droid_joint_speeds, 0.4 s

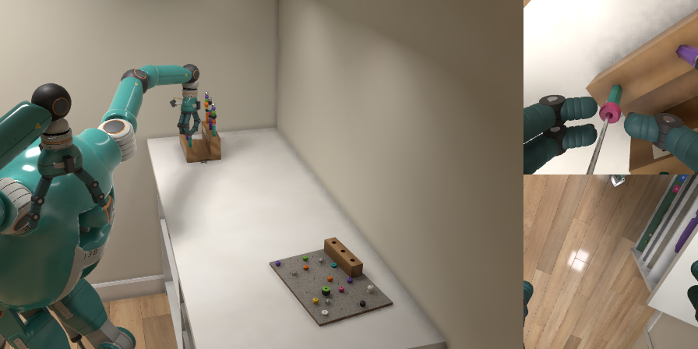R joints 170 100 -92 121 140 -115 4, 279 -284 1166, -1 0 -100, 47 88 0, 126, tips 0 -75 146, 12 74 147, -12 74 147. L joints 109 136 -122 49 -52 88 13, 65 783 906, 3 -16 -99, 9 98 -16, 19, tips 0 19 129, 12 -18 131, -12 -18 130. Torso joints 394. Base. Camera 1002 -1207 1772, -28 86 -43, 95 31 0

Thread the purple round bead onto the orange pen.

[0.00, -0.01, 0.00, 0.00, 0.00, 0.00, 0.00, 0.00, 0.000, 0.000, 0.000, 0.000, 0.000, 0.000, 0.000, 0.000, 0.000, -0.66, 0.28, 0.87, 0.49, -0.15, -0.02, 0.31, 0.85, 0.000, 0.000, 0.000, 0.000, 0.000, 0.000, 0.000, 0.000, 0.000, 0.000, 0.000, 0.000, 0.000]
